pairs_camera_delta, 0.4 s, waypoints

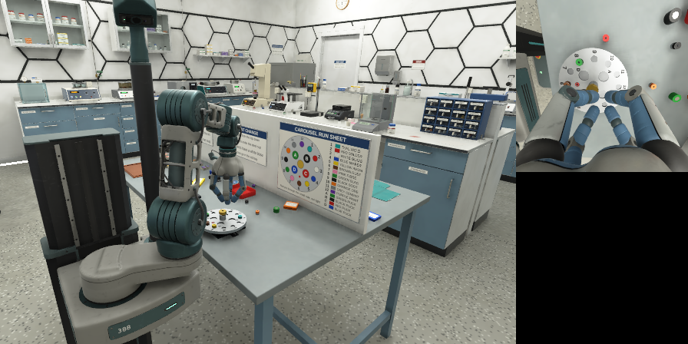R -107 92 1077, -2 94 33, 100 3 -2, 21, tips 0 -20 157, 20 0 157, 0 20 158, -19 0 157. Base. Camera 1407, 2 -94 -33

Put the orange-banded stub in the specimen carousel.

position x=+105 y=-9 z=+78 rotation rx=-0.1 ry=+5.4 rz=+1.5 grip=-1 thumb thumb_x=+0 thumb_y=+1 thumb_z=+0 index index_x=-1 index_y=+0 index_z=+0 middle middle_x=+0 middle_y=+0 middle_z=+0 ring ring_x=+0 ring_y=+0 ring_z=+0 | base forward=+0 left=+0 turn_left=+0.0
